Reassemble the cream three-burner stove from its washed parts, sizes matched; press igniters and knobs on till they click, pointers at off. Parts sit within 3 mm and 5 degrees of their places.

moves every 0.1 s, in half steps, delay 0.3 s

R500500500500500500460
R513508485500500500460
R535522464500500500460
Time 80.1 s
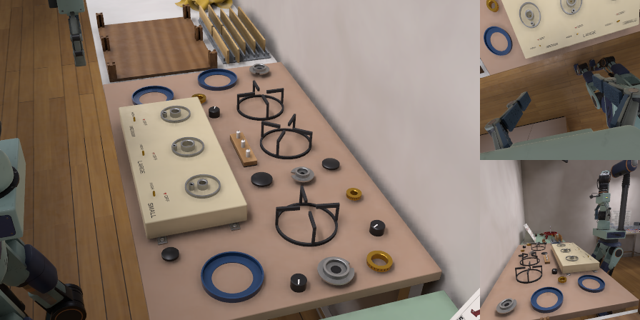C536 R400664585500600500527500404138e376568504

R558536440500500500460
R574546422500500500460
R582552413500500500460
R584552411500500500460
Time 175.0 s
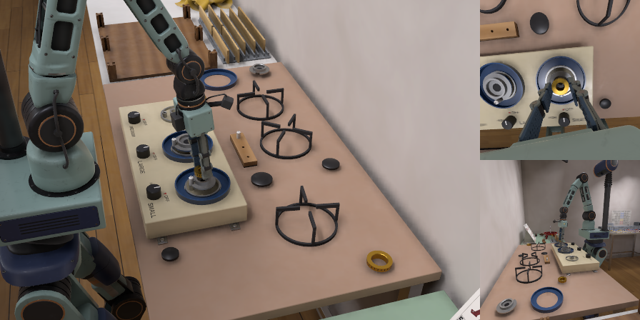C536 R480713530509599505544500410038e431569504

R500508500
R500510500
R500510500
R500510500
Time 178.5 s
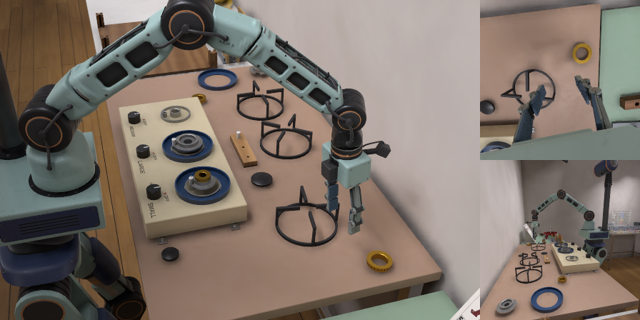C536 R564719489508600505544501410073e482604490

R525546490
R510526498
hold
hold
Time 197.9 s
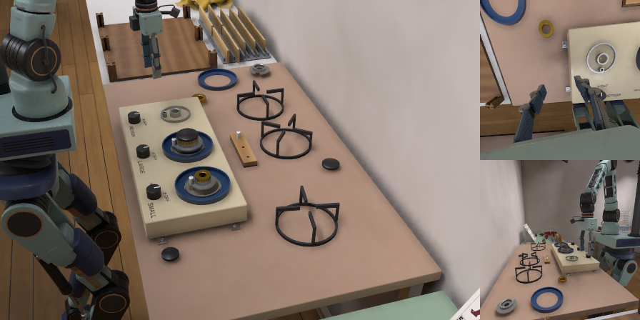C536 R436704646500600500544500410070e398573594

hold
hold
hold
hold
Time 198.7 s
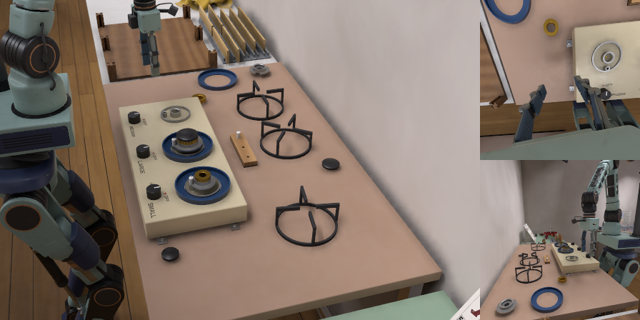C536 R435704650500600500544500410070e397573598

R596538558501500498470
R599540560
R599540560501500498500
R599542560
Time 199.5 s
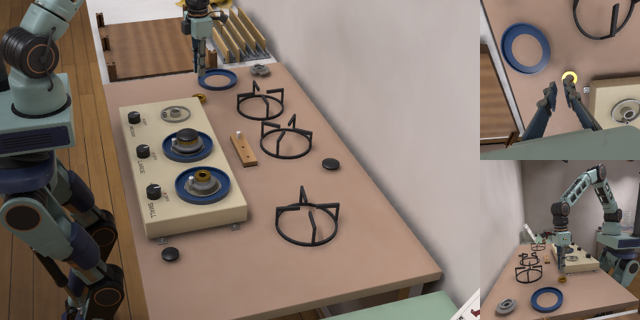C536 R473720673499600499544499410018e422597619

R543538527
R522532514
R508516507
R503504503
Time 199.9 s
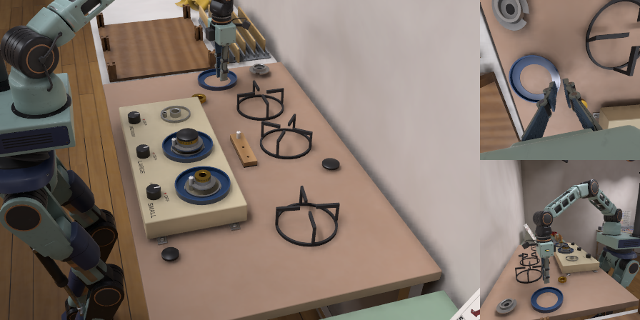C536 R489730683499600499544499410018e433618627

hold
hold
R500512497
R501524496
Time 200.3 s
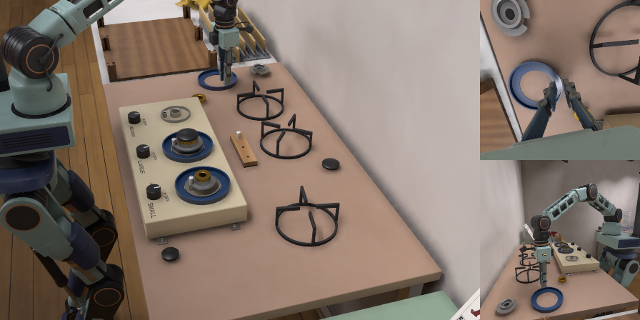C536 R491733684500600499544499410018e435623628

R501528496
R501524498
R500514500
hold
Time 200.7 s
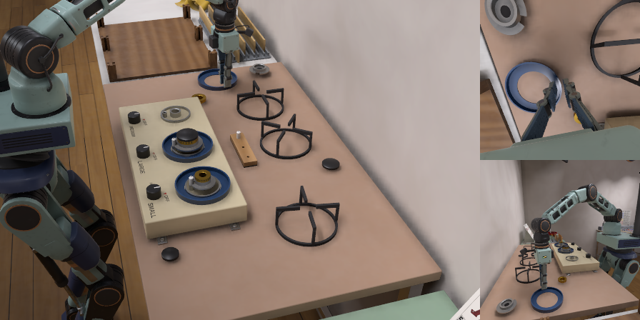C536 R491737684500600500544500410017e436624628

hold
R500500500500500500482
R500500500
hold
hold
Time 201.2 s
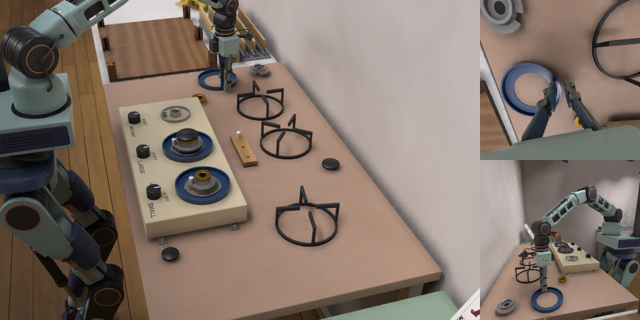C536 R491739683500600500544500410017e436626629

hold
hold
hold
hold
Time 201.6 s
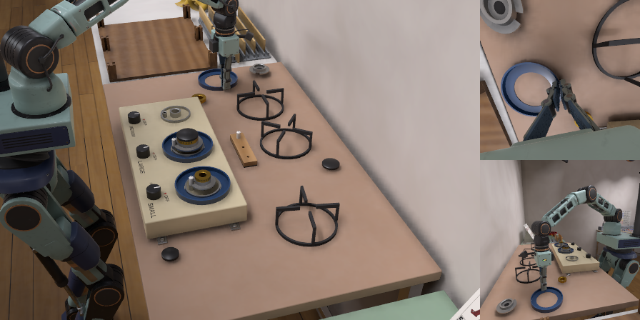C536 R491739683500600500544500410003e436626629

R498472496
R495444488
R490432472
R484442457
R478446438
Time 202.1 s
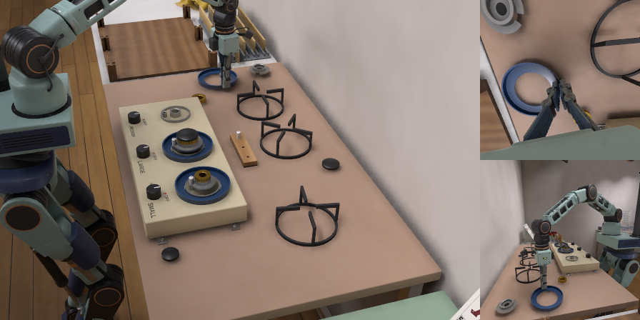C536 R491735683500600500544499410003e436624628

R469450417
R462456398
R460464385
R458472378
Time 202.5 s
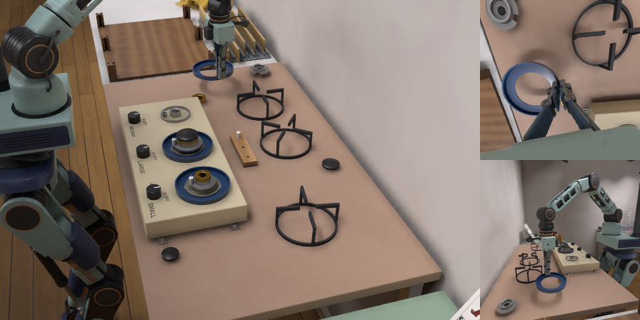C536 R487723672501600500544500410003e432609621

R457480377
R455484373
R455486375
R456490374
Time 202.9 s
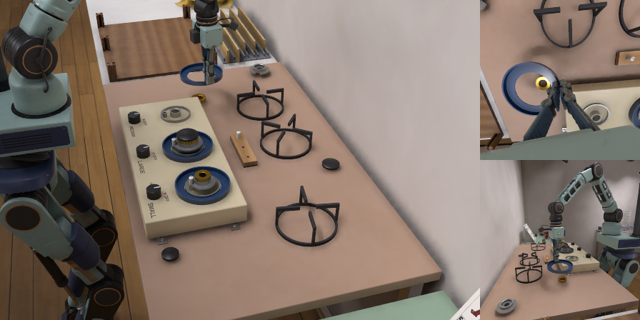C536 R478715647501600500544500410003e424590607

R457494377
R462504392
R470514415
R482526447
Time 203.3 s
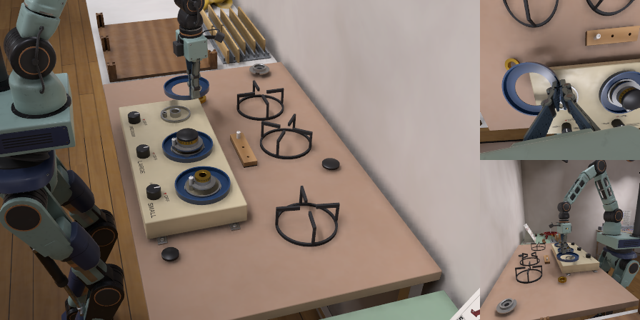C536 R468713619501600500544500410003e416579592

R490530472
R496520489
hold
hold
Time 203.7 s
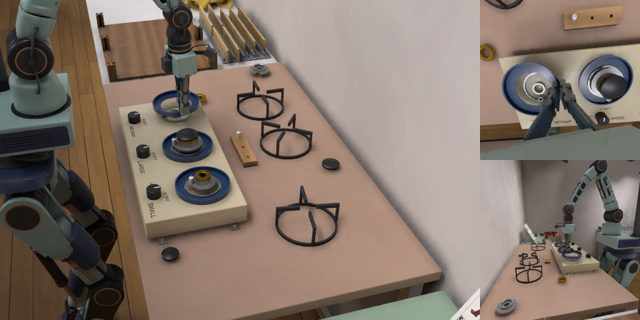C536 R462716603500600500544500410003e413575584

hold
R500500500
R498504499
R498506496
R500508497
R498510499
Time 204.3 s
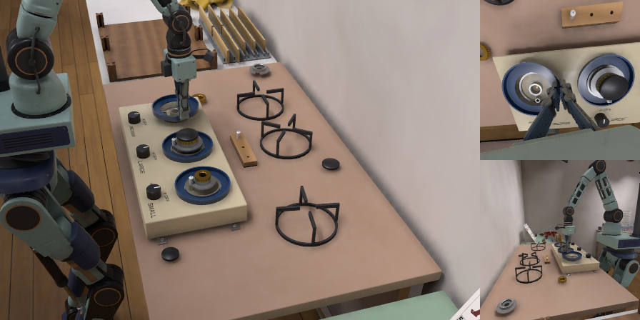C536 R462718602500600499544499410003e414576584

R500510500
R500510500
R500510500
R500510500
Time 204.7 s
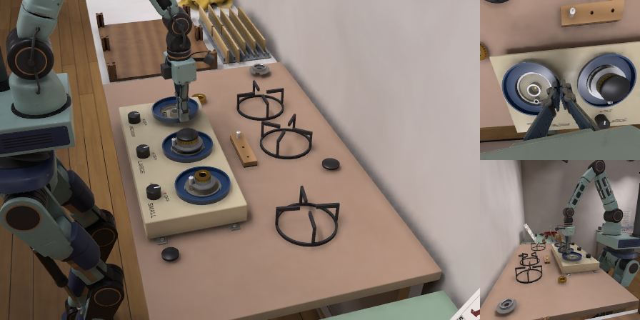C536 R462720602500600499544500410003e415577585

R500508500
R500508500
hold
hold
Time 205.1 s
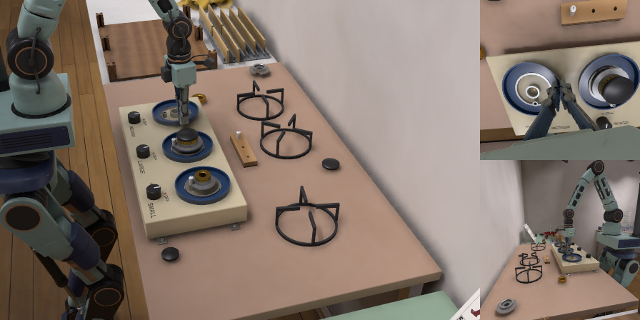C536 R462722602500600499544499410003e417578585

hold
R500500500500500500510
hold
hold
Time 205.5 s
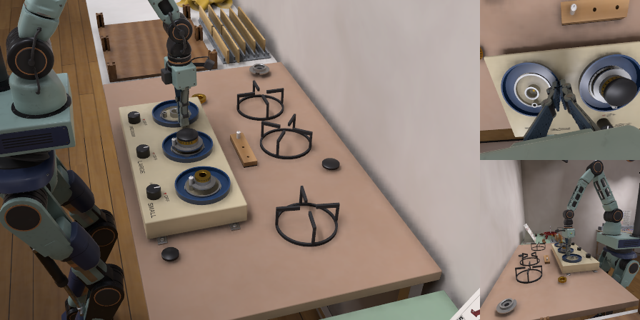C536 R462723602500600500544500410003e418578585

hold
hold
hold
R500478500500500500512
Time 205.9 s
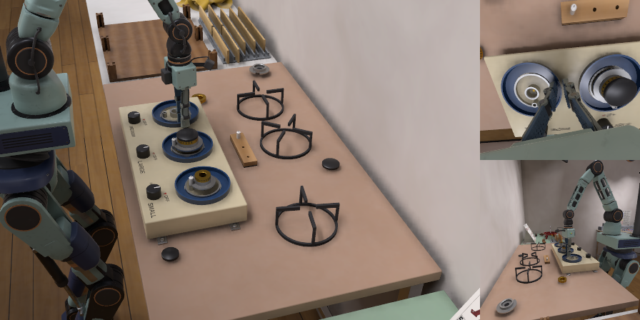C536 R462723602500600500544500410016e418578585

R506460500
R526460501
R550474501
R578486502
R597494505
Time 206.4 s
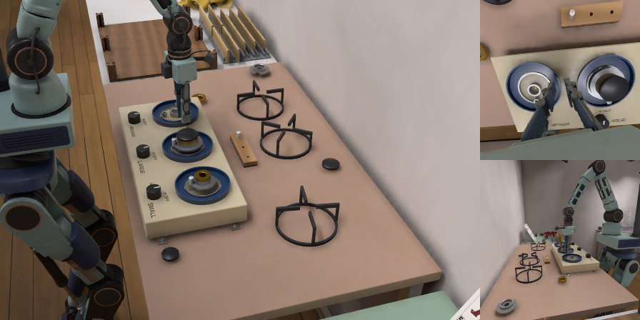C536 R463718601500600500544500410027e415576584

R602502505
R595508504
R582516503
R567524503
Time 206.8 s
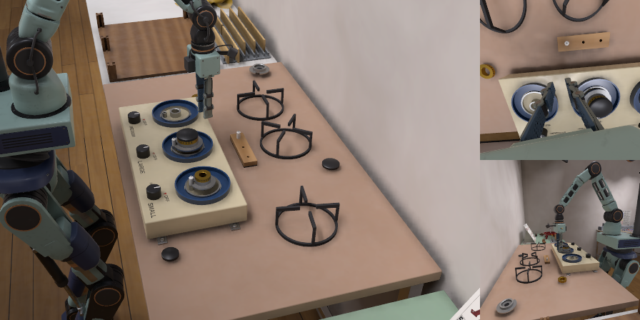C536 R481715602499600500544500410028e421580584

R551532502
R538536502
R523540501
R510538501
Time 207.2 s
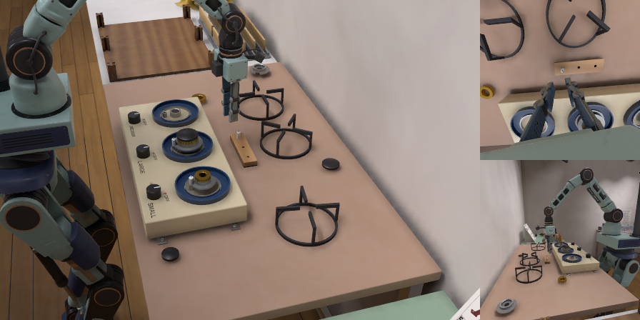C536 R498719603499600500544500410028e433589586

R503524500
hold
hold
hold
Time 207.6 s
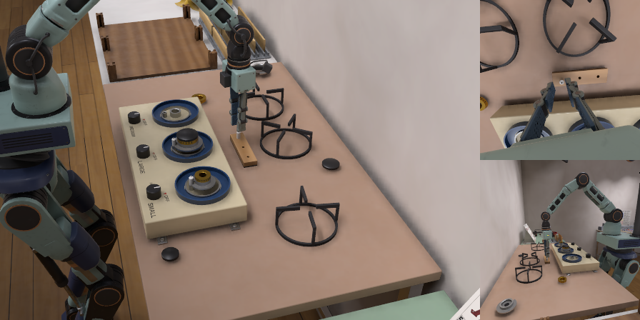C536 R502728603499600500544500410028e440596587

R501514496
R501526493
R501532493
R500528497
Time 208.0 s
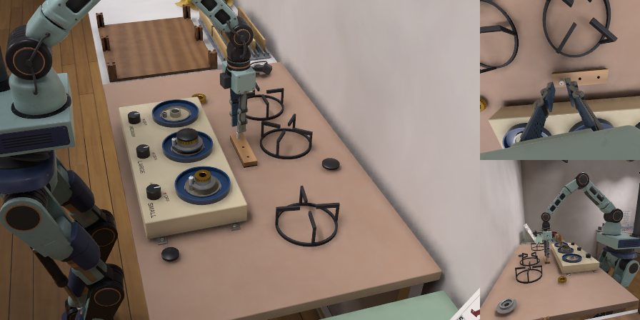C536 R502728603500600500544500410028e440596587

R500516500
hold
hold
R500500500500500500472
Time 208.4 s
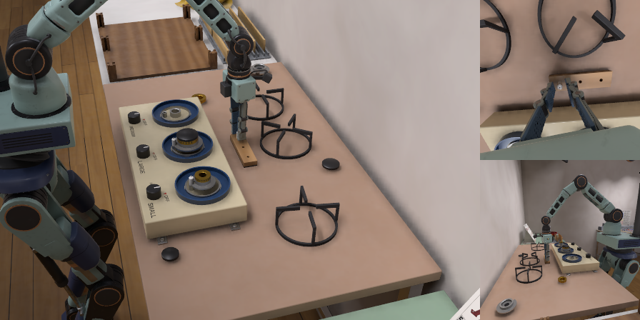C536 R502734602500600500544500410028e443600587

hold
hold
hold
hold
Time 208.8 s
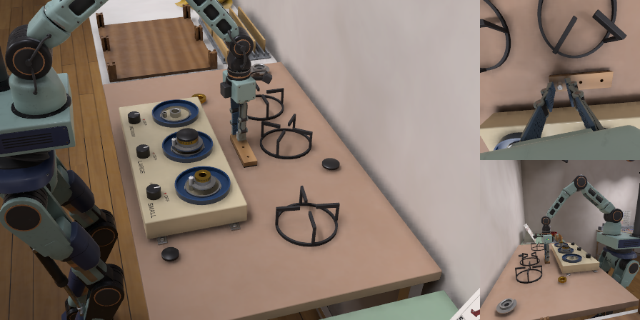C536 R502735602500600500544500410024e443600587

hold
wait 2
R500470500
R497442500
R486432501
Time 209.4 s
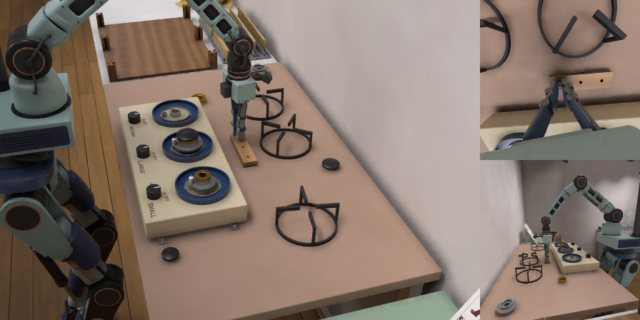C536 R502735602500600500544500410010e444600587

R476438506
R462446510
R450452512
R434462514
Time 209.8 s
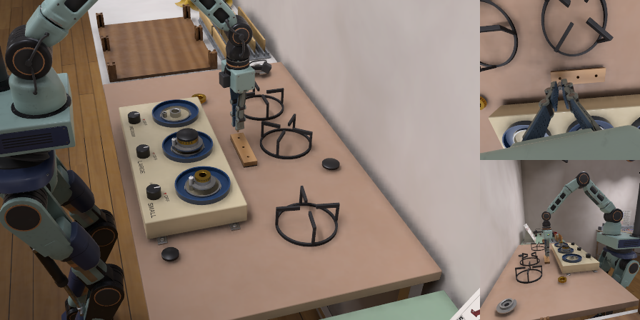C536 R501725602500600500544500410010e438594586

R422470516
R409478521
R397484524
R384490526
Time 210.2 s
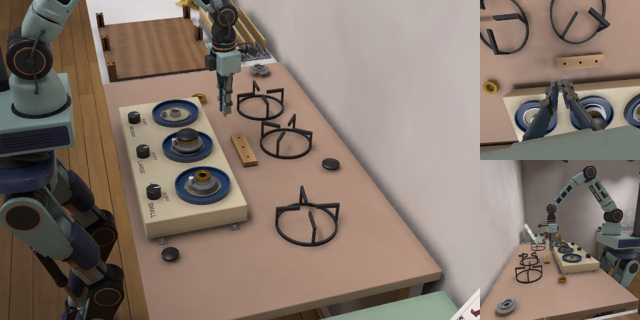C536 R490714605501600500544500410010e427584585

R378494526
R388502524
R411510520
R443520514
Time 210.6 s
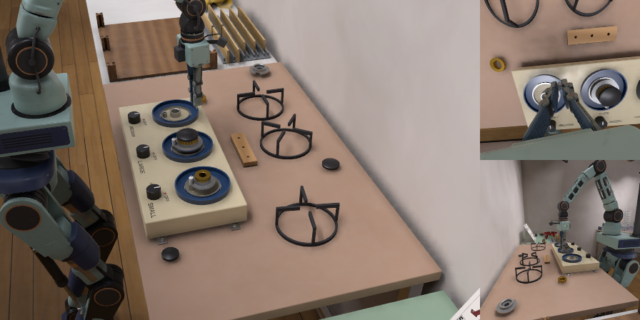C536 R468710610501600500544499410010e412575585

R469524508
R489518504
hold
hold
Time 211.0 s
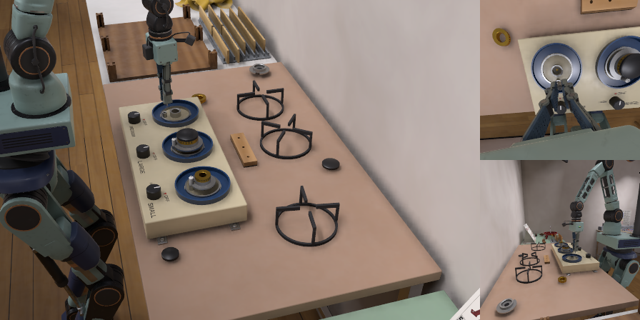C536 R448712614501600500544499410010e402571586

hold
R500502500
R502506501
R502510501
R502512501
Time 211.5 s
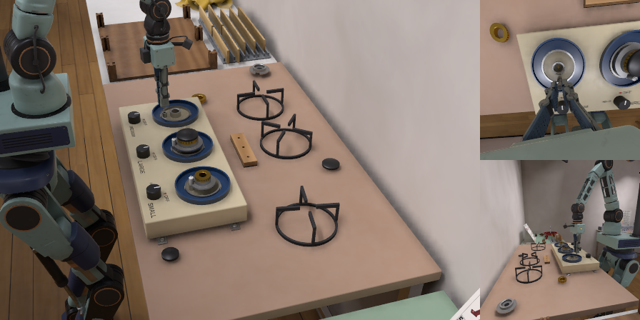C536 R447714614500600500544500410010e404572586

R502512501
R500510500
R500510500
R500510500
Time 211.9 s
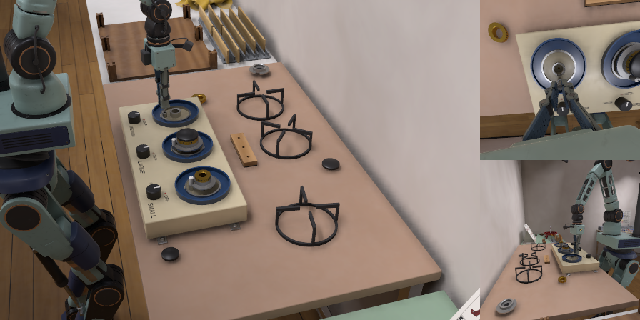C536 R447716614500600500544500410010e405573588

R500512500
R500512500
R500510500
R500510500
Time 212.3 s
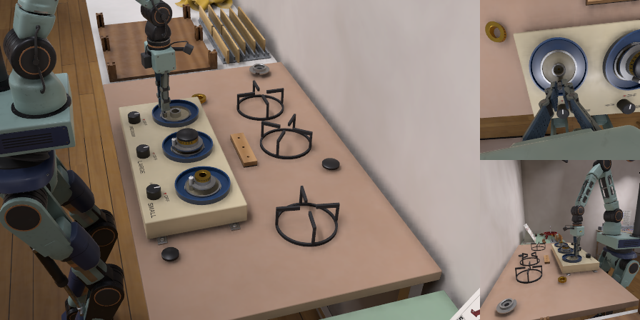C536 R447718615500600500544500410010e407574589

R500514500
hold
hold
R500504500
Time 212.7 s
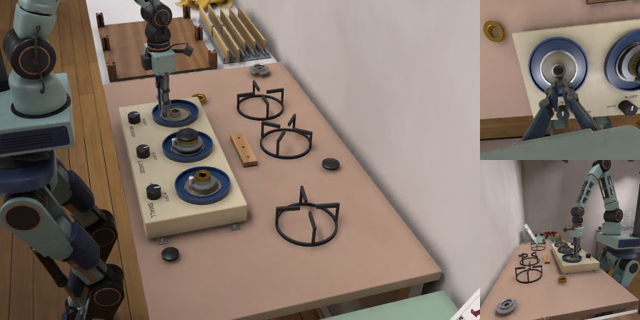C536 R447720614500600500544500410010e408574589

R500496500
hold
hold
R500496500500500500513
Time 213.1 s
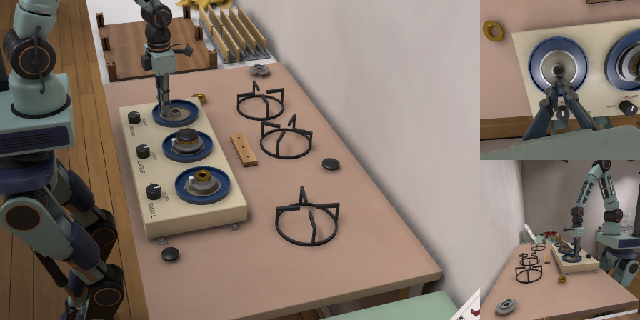C536 R447720614500600500544500410010e408574589

R500498500
R500500500
hold
hold
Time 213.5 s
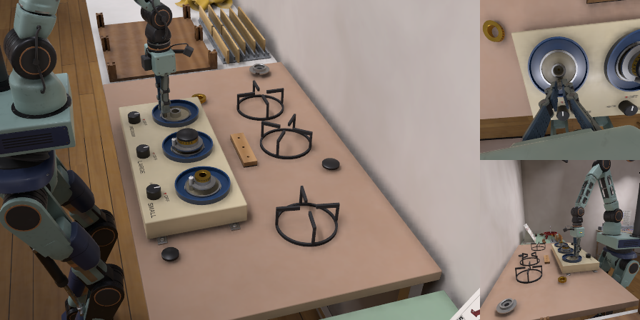C536 R447719614500600500544500410014e408574589

hold
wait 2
R502470504501500498540
R508440509503500497540
R517428523502500494540
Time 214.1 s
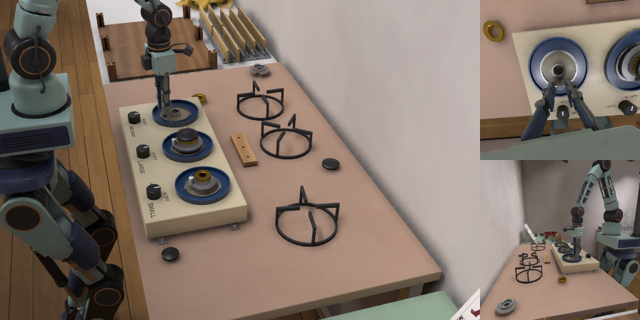C536 R447719614500600500544500410023e408574589

R528440541502500494540
R545456561504500493540
R556472576505500491500
R568492592505500488500
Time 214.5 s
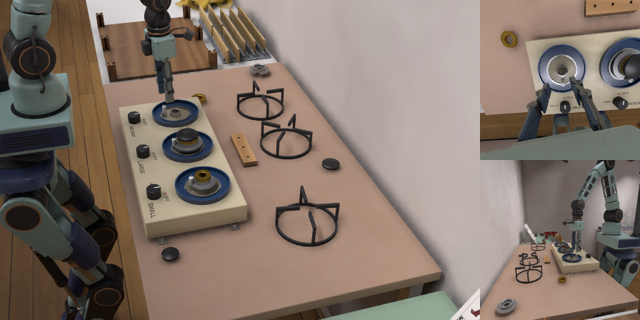C536 R450707618503600501544500410055e401571585

R576508604506500487500
R581520611509500484500
R581528608510500482500
R581530608510500482500
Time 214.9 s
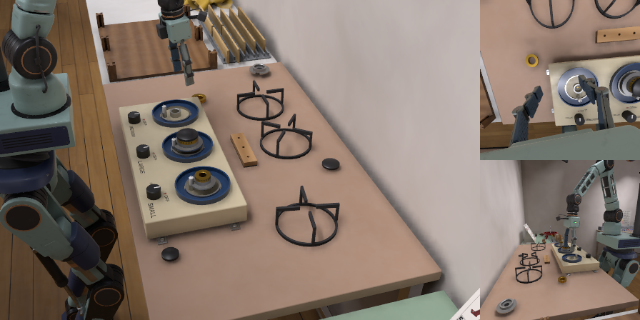C536 R463703636510599505544500410088e403573590

R581532611509500481500
R581532611509500481500
R579532610510498482500
R582532607510498482500
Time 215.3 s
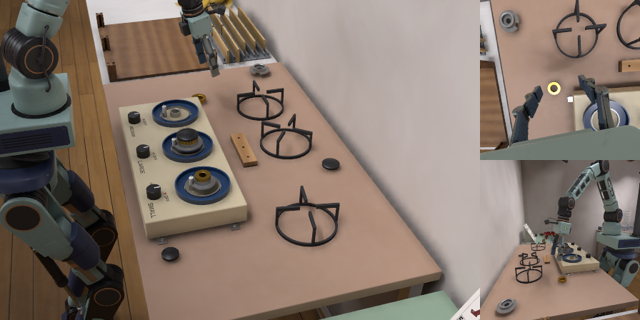C536 R480709660522597510544500410088e415583604

R581532608510500482500
R581534611510500482500
R579536607509500484500
R576540599508500485500
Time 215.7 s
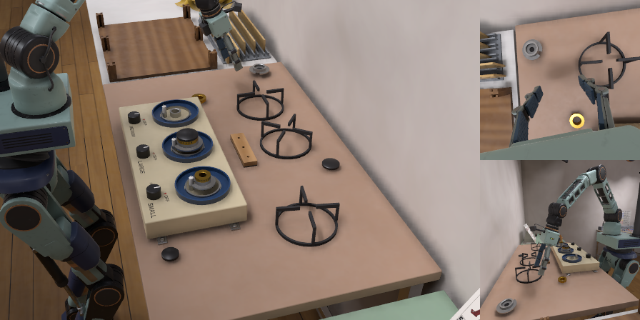C536 R498716684533593516544500410088e422598620

R568542589506500487500
R548542564506500490500
R528536535
R514520515
